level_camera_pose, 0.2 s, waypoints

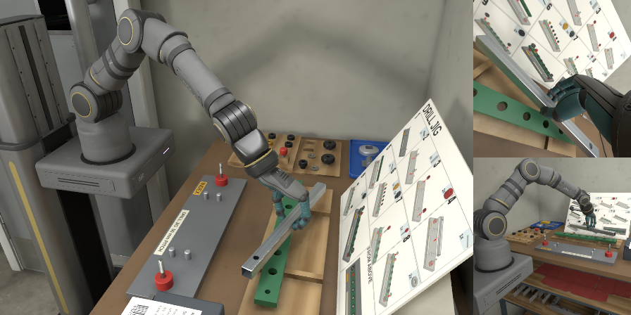R 86 451 572, 0 100 0, 86 0 -52, 15, tips 14 26 104, 20 54 105, 5 53 105. Base. Camera 534, -2 48 88, 100 4 0
R521613393500600500586500448015t500500500i500500500m500500500 B500500500

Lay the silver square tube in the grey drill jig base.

R517611395500600500572500430000t503519493i499490497m500491496
